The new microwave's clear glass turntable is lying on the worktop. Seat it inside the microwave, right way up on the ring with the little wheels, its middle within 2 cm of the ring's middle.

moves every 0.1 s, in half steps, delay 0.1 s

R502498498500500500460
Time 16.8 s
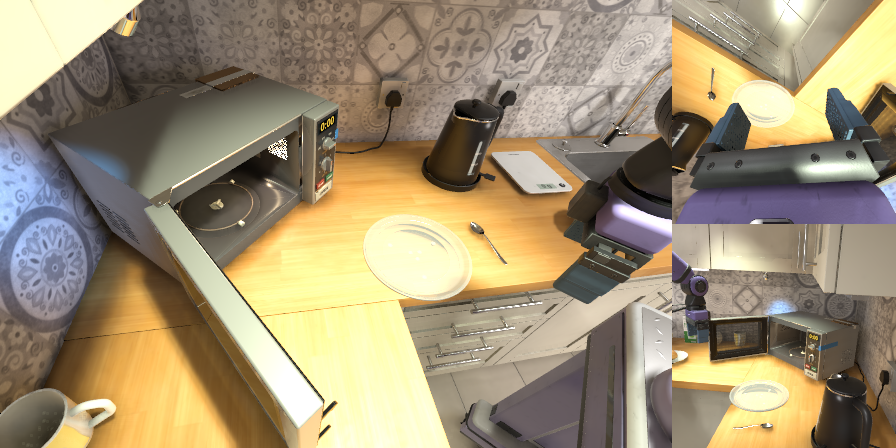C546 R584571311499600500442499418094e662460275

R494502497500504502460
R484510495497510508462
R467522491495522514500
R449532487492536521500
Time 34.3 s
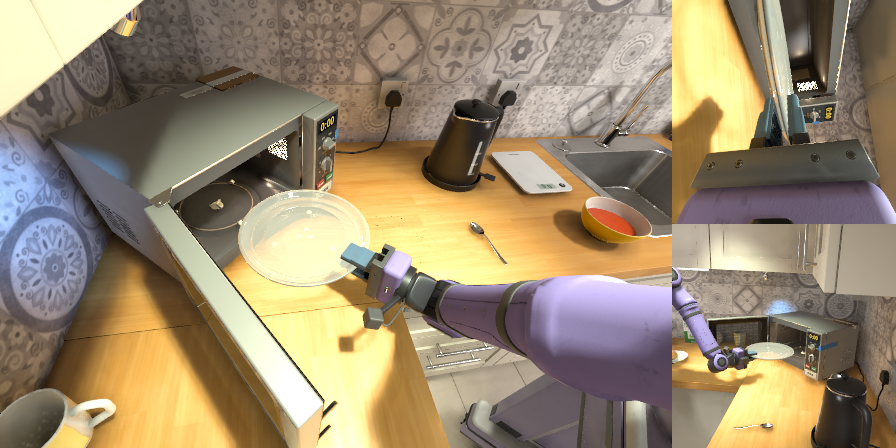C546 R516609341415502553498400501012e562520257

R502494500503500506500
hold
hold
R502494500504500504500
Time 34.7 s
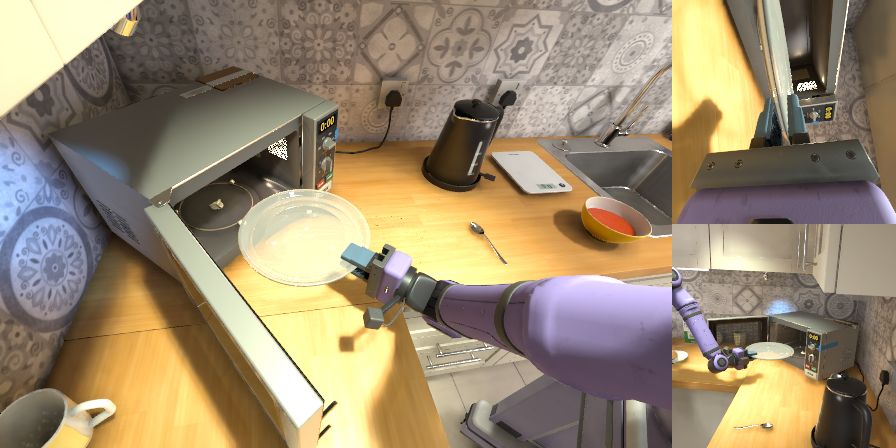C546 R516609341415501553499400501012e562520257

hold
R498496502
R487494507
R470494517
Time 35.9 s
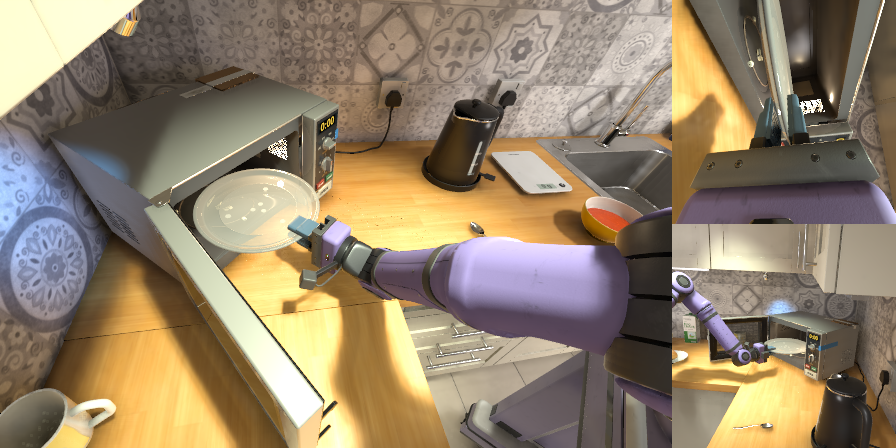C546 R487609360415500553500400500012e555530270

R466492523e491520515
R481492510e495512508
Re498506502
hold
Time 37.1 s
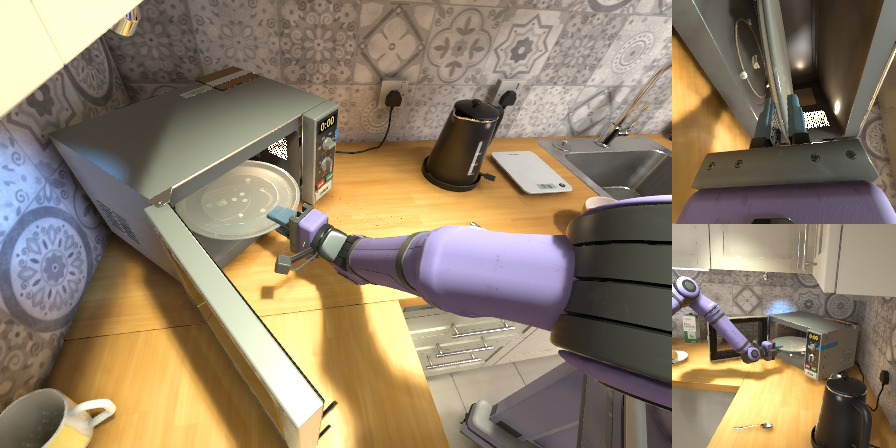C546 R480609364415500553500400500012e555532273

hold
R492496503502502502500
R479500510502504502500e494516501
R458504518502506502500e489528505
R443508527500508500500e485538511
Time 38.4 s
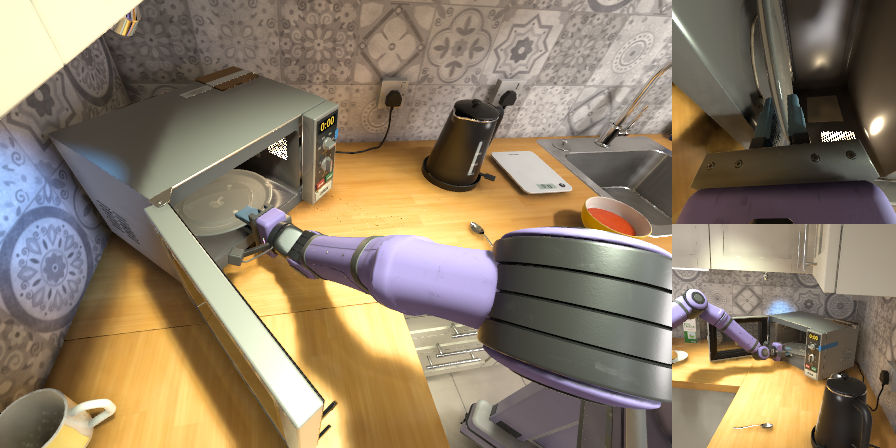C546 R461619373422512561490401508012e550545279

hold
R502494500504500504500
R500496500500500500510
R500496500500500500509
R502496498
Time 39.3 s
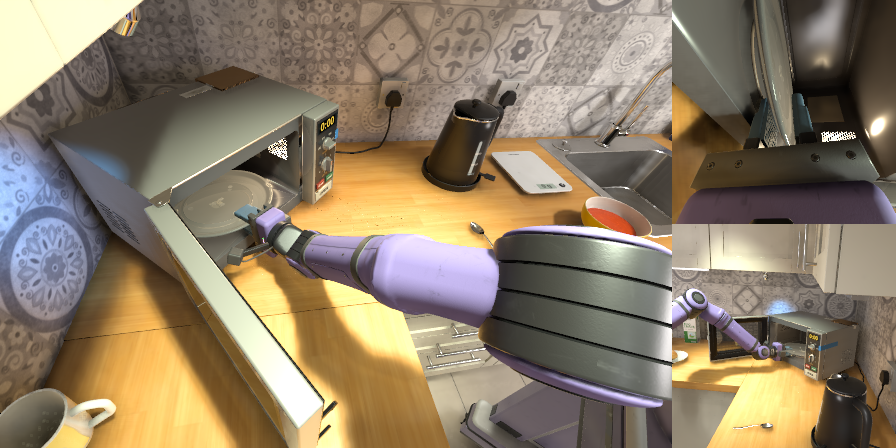C546 R461620373422514561489401509021e551543280

R502498504473500465500
R502500502469500461500
R504500498469500461500
R509500495471500463500
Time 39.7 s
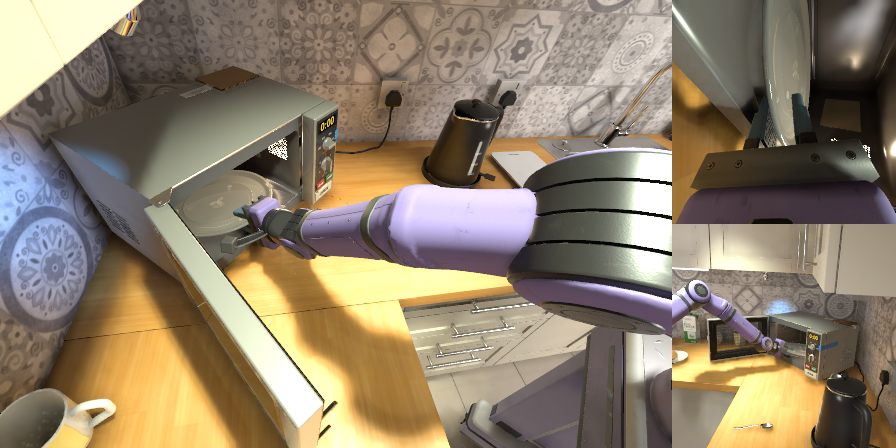C546 R461620374430546555464411528021e557530292

R513500491479500472500
R519496486488500483500
R524500480493500491500
R530498477
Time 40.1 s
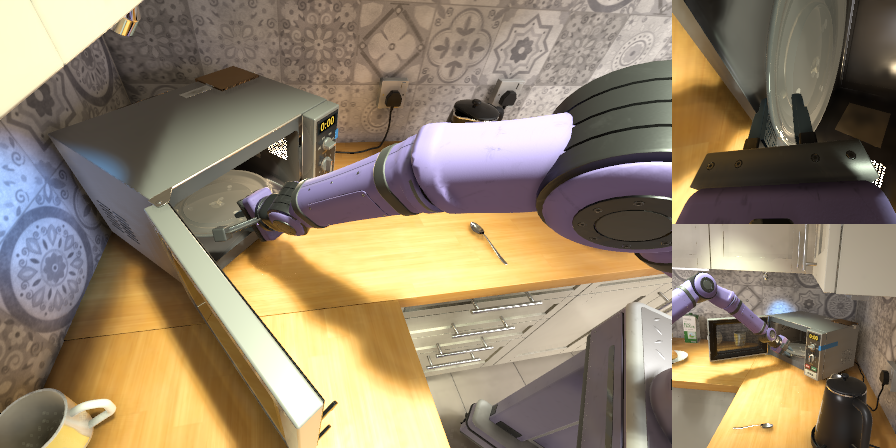C546 R463621371440565547449424540021e561523298

R537498471
R541492466
R552486459502500502500
R565472452505500507529e520452440
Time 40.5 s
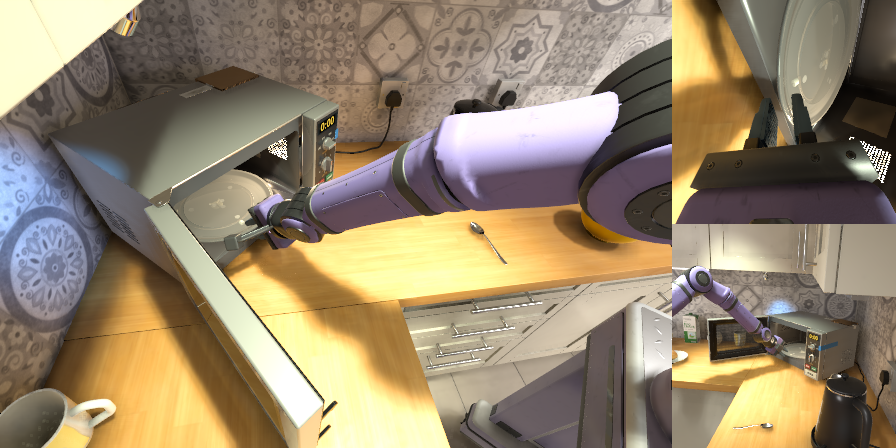C546 R472620365440565547449424540021e564516292

R574464443507500509500e525448426
R576460441507500509540e529448424
R571460446509500511540
R561464453509500511523
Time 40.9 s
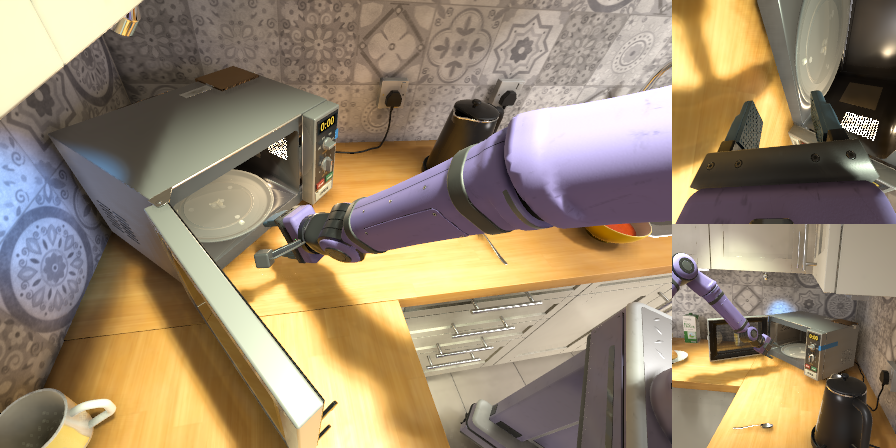C546 R487613353436559550454419536082e571505276

R546474464505500509500
R528482479504500504500
R515490489
hold
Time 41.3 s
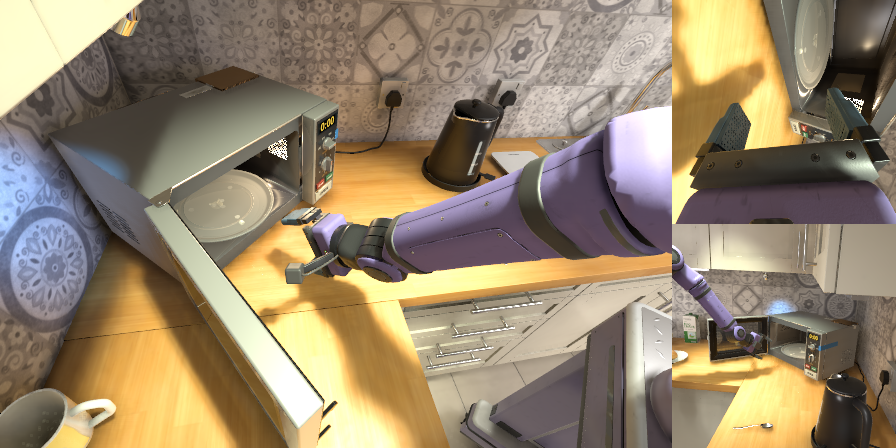C546 R495608346433553552458415532094e574500270

R502498500
hold
hold
hold
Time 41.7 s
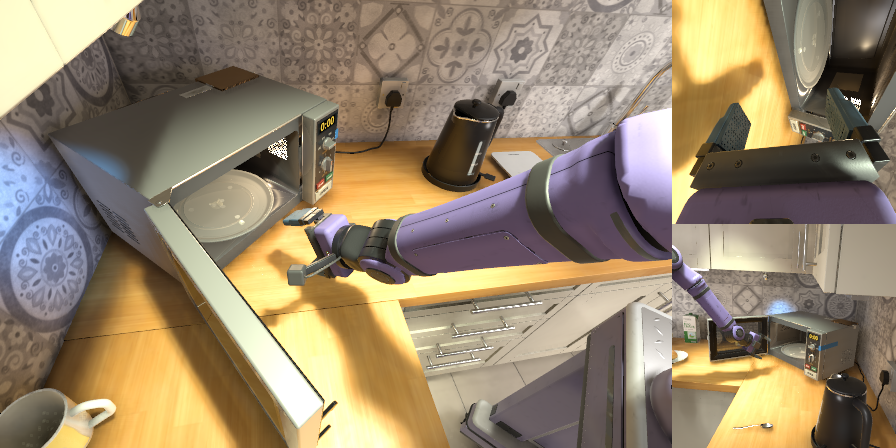C546 R495608346433553552458415532094e574500270

hold
hold
hold
hold
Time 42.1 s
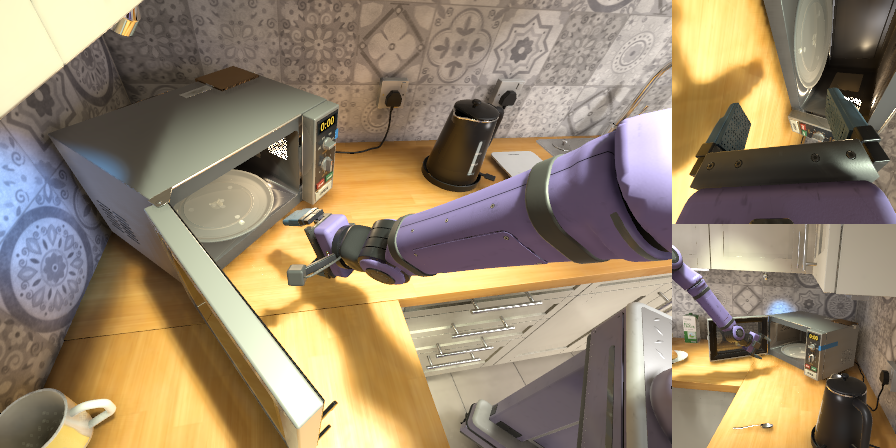C546 R495608346433553552458415532094e574500270

done
